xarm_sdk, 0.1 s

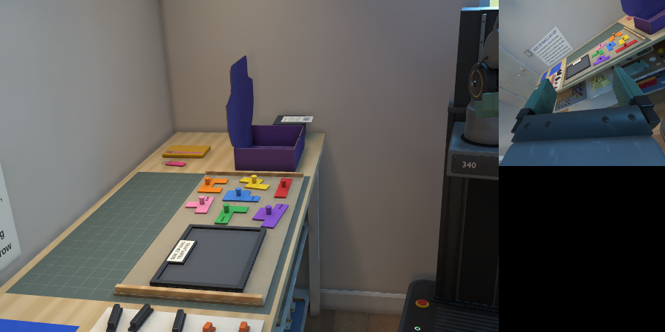R 418 -28 1128, 17 -98 -7, -91 -13 -39, 94. Base. Camera 1690 -43 1451, -86 -38 -35, -38 92 -6
arm.set_servo_cartesian([418.0, -27.7, 1128.0, -100.2, -66.8, -161.1])
arm.set_gripper_position(850)
base.move(0.0, 0.0, 0.0)

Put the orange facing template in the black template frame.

arm.set_servo_cartesian([418.2, -28.3, 1127.9, -100.2, -66.8, -161.0])
base.move(2.2, 0.0, -0.1)
